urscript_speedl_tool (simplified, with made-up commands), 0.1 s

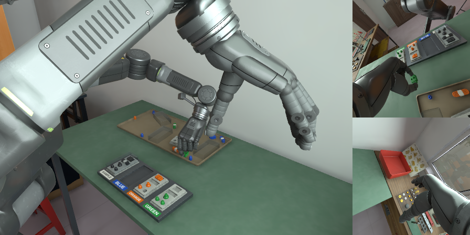R 101 190 332, 0 100 0, 99 0 -14, 96, tips 15 -12 123, 21 106 124, 4 106 125, -13 107 122, -28 104 102. L 16 580 874, -7 99 9, 57 -3 82, 12, tips 16 -28 124, 16 -65 125, 6 -45 63, -10 -42 56, -22 -42 51. Base. Camera 661, -1 45 89, 100 3 0

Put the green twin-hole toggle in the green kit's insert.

right: speedl(in_tool([0.000, 0.000, 0.000, 0.00, 0.00, 0.00]), a=5)
right: rq_move(0)
right: set_thumb([0.000, 0.000, 0.000])
right: set_index([0.000, 0.000, 0.000])
right: set_middle([0.000, 0.000, 0.000])
right: set_ring([0.000, 0.000, 0.000])
right: set_little([0.000, 0.000, 0.000])
left: speedl(in_tool([-0.063, -0.088, -0.003, -0.20, -0.02, 1.21]), a=5)
left: rq_move(255)
left: set_thumb([0.000, 0.000, 0.000])
left: set_index([0.000, 0.000, 0.000])
left: set_middle([0.000, 0.000, 0.000])
left: set_ring([0.000, 0.000, 0.000])
left: set_little([0.000, 0.000, 0.000])
set_base([0.000, 0.000, 0.00])
